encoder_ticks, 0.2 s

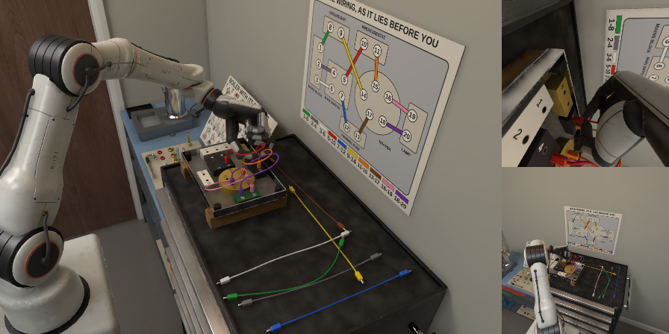R joints -38 30 91 -91 90 27, 631 157 86, -8 -79 -61, 100 -10 0, 0, tips 22 56 153, 26 78 156, 9 62 92, -14 58 82, -30 58 74. Torso joints 527. Base. Camera 238 -651 740, 34 72 -60, 91 -42 0
1613,2390,3089,1009,3073,2350,0,22,56,153,26,78,156,9,62,92,-14,58,82,-30,58,74,527,0,0,2048

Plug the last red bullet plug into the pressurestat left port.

1611,2395,3094,1009,3074,2356,1,27,74,144,30,61,146,9,63,89,-14,60,80,-30,59,72,527,0,0,2048
